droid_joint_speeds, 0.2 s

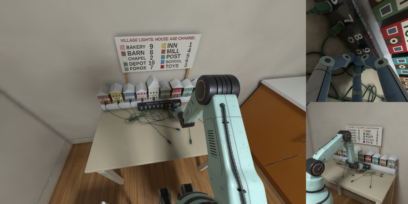R joints 9 45 116 -8 -52 63, 607 -74 836, 88 -3 -47, 21 -87 44, 2, tips 0 -12 145, 1 0 140, -11 7 146. Torso joints 253. Base. Camera 54 198 1503, 69 -10 -71, -14 -99 0

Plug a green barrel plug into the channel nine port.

[-0.01, 0.03, -0.11, 0.00, 0.08, 0.01, 1.00, 0.000, 0.000, 0.000, 0.001, 0.005, 0.001, -0.002, -0.006, -0.004, 0.000, 0.000, 0.000, 0.00]
